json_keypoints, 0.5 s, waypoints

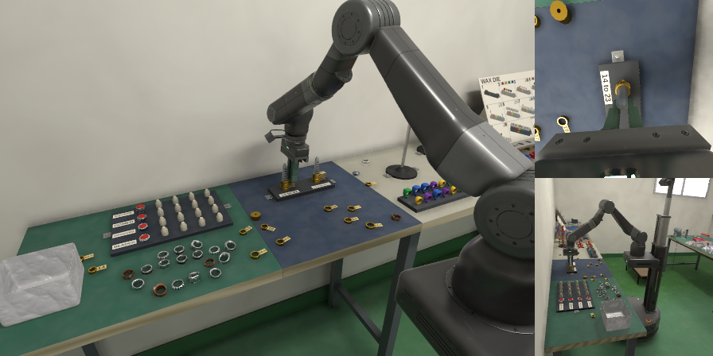R 669 176 856, -1 9 -100, 99 12 0, 13. Base. Camera -235 500 1358, 86 -23 -47, -27 -96 -3
{"arm": {"points": [670.0, 165.5, 975.1, 652.5, 173.9, 855.5, 685.1, 177.7, 855.5]}, "base": [0.0, 0.0, 0.000]}

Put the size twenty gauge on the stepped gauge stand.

{"arm": {"points": [669.6, 164.6, 973.7, 646.3, 173.0, 854.3, 689.8, 177.9, 854.2]}, "base": [0.0, 0.2, 0.000]}
